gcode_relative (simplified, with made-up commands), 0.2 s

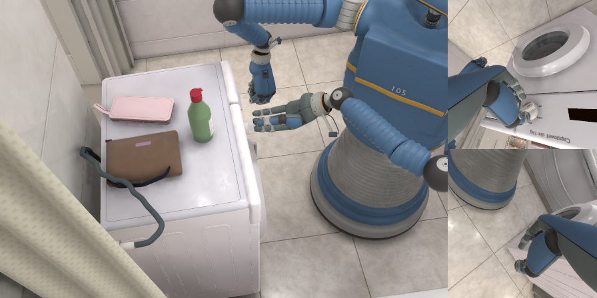R 153 -615 584, 4 -46 -88, 49 78 -39, 20, tips 26 43 198, 37 107 200, 3 70 119, -19 64 107. L 475 -379 876, 68 -73 0, 36 34 87, 43, tips 26 -40 198, 37 -109 200, 7 -109 199, -22 -110 194. Camera 1341 168 2214, -43 -37 -82, -57 82 -7

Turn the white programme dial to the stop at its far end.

T1 G91 G1 X0.0 Y0.0 Z0.0 A0.0 B0.0 C0.0 S19.7
T2 G91 G1 X6.3 Y-7.2 Z0.1 A0.0 B0.0 C0.0 S42.6
